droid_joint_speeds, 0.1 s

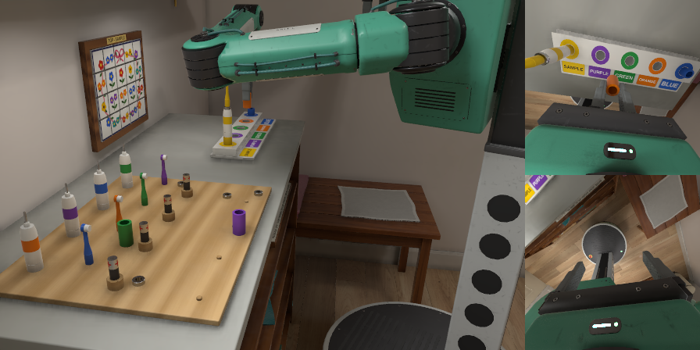R joints 117 45 -75 138 -51 98 -82, 302 -158 336, 0 0 -100, 0 -100 0, 110. L joints 80 25 -76 98 83 -101 93, 576 65 142, -1 1 -100, 38 -93 -1, 23. Torso joints 646. Base. Camera -154 1152 426, 49 -79 -38, -85 -53 2

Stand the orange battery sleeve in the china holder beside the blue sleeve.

[0.00, 0.00, 0.00, 0.00, 0.00, 0.00, 0.00, 0.00, -0.02, -0.60, -0.09, -0.81, -0.19, 0.13, -0.21, 0.85, 0.000, 0.000, 0.000, 0.00]
